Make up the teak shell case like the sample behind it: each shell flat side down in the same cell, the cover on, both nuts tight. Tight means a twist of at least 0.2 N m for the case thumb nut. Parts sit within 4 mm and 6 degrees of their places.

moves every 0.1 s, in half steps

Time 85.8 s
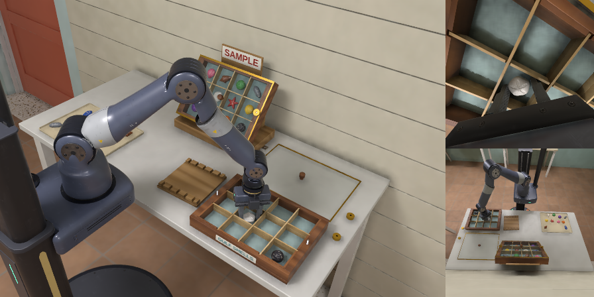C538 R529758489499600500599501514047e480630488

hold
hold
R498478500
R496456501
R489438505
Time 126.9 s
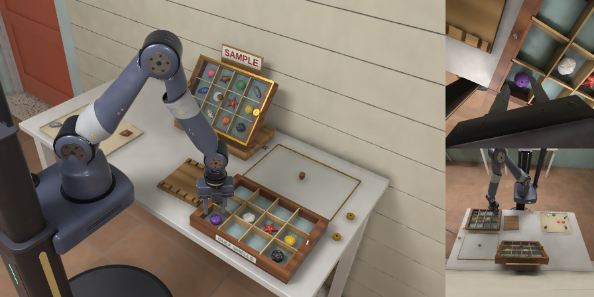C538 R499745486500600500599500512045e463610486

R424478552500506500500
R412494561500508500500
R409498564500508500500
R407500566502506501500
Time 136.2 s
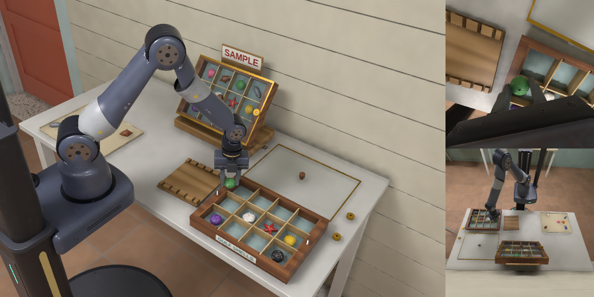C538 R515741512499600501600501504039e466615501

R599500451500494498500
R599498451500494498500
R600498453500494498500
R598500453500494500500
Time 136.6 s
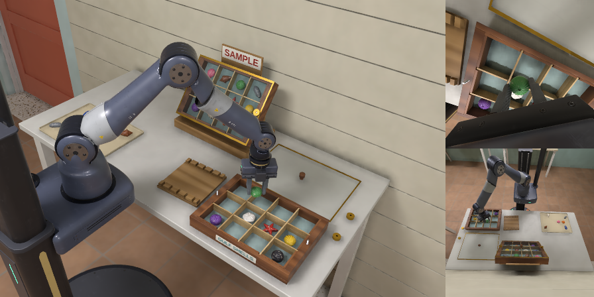C538 R536741502499600500600501509039e476624495

R596500454500496500500
R581508460500496498500
R560516469
R533520484500498498500
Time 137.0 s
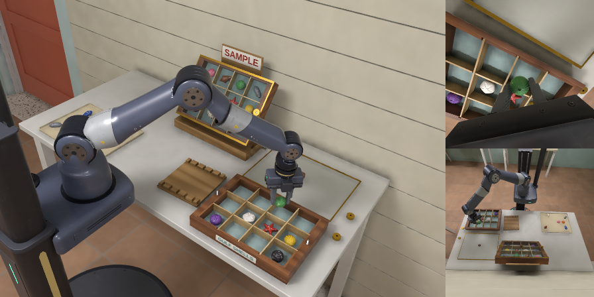C538 R554744493499600500599501512039e484638490

R513518495
hold
R498502500
hold
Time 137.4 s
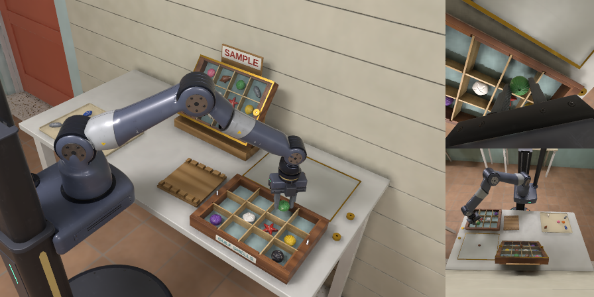C538 R556746492499600500599501512039e486641489

hold
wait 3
R496496501
hold
R496498501
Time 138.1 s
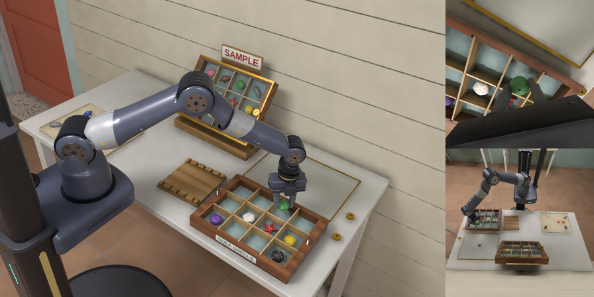C538 R556746493500600500599500512039e486640490

hold
hold
R498510499
R498524499
R498538500
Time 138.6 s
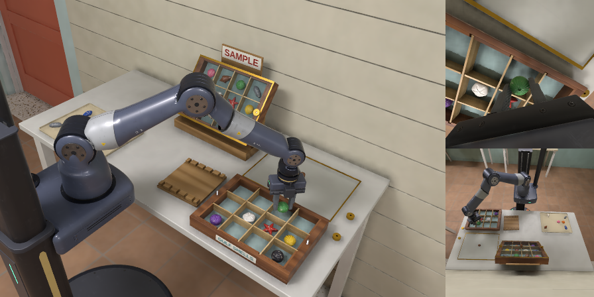C538 R556749492499600500599501512039e486642490

R498544500
R498538500
R498524500500500500510
R498508500500500500506
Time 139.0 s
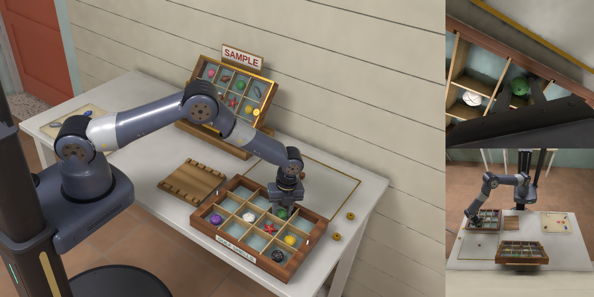C538 R556757493499600500599501512043e489647490

hold
hold
hold
hold
R498480499
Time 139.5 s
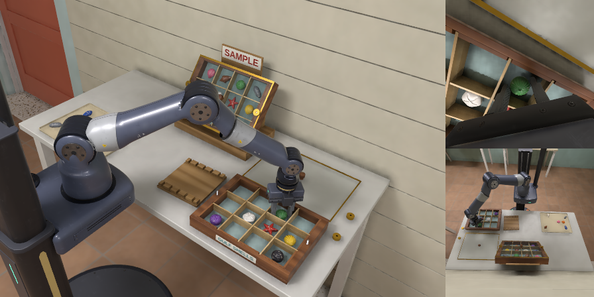C538 R555757493499600500599501512045e489647490

R496458501
R489436505
R474430511500502500500
R446448524500508500500
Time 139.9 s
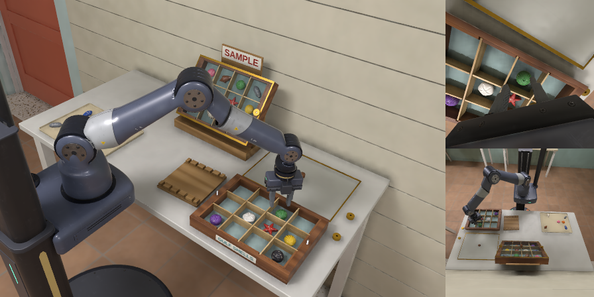C538 R552744494500600500599500511045e484637490

R418476537500512500500
R402492545500512500500
R400496547500512500500
R398498548500512500500
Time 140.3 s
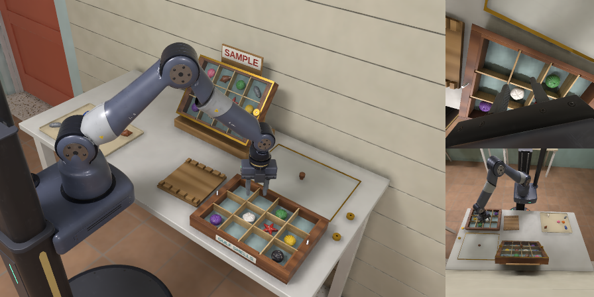C538 R531742504500600500600500502045e475623495

R396500546500514502500
R397500548502514501500
R398498548502512500500
R397498548500512500500
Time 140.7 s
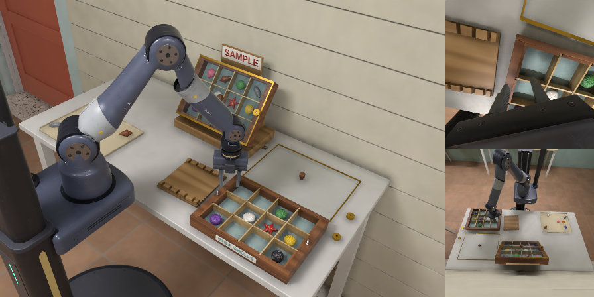C538 R509742514501600501600499492045e465614501

R396500546500512502500
R396500546500514502500
R397498548500514502500
R398500548500512502500
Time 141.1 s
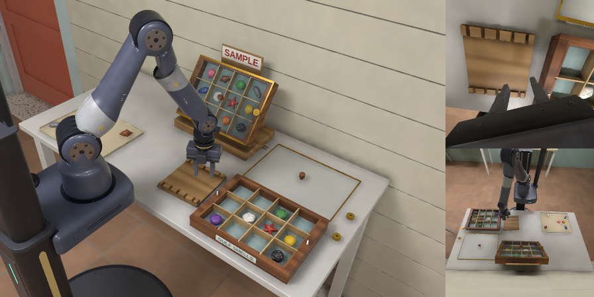C538 R487742525500600500598500482045e456608509

R398500548500512502500
R398500548502514500500
R397500548502514500500
R397498548500512502500
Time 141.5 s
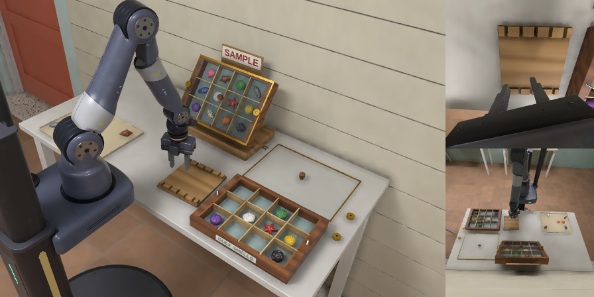C538 R465742535501600500596499472045e445604517

R397498548500512502500
R397500548502514501500
R397500548502514501500
R397500548500512502500
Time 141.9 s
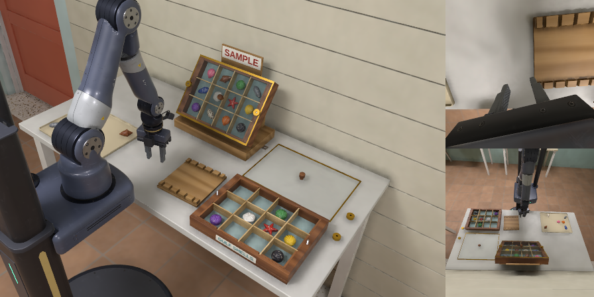C538 R443742545501600500593499463045e432602526

R398500548500512502500
R397500550500512502500
R397498550501512504500
R397498548501514504500
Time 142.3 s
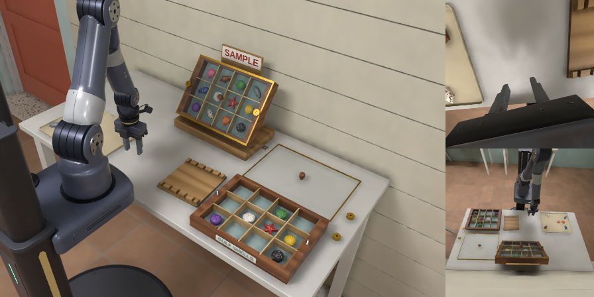C538 R421742556500600500589500454045e417602533

R397500548502514501500
R397500550502512501500
R397500548500512502500
R397500548500512502500
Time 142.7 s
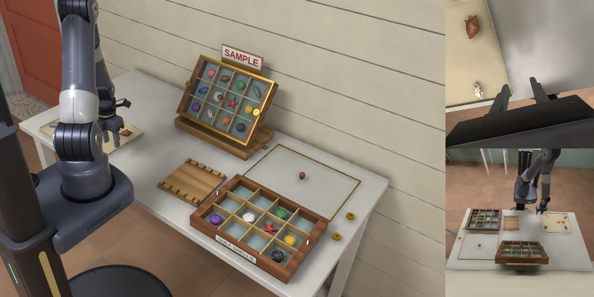C538 R399742566501600500584499445045e402603538

R397498548500512502500
R399498550500514502500
R400500547501514504500
R414506542501510504500
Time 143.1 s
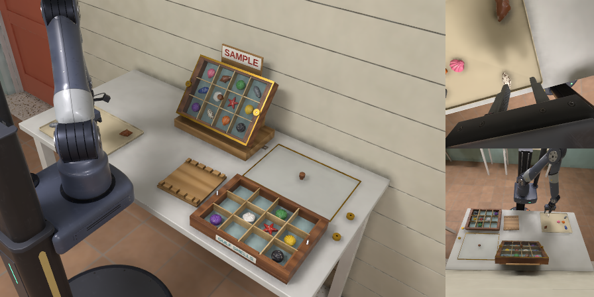C538 R377743576500600501578500437045e388607540

R432514533500508502500
R460520520
R483520508
R499512502
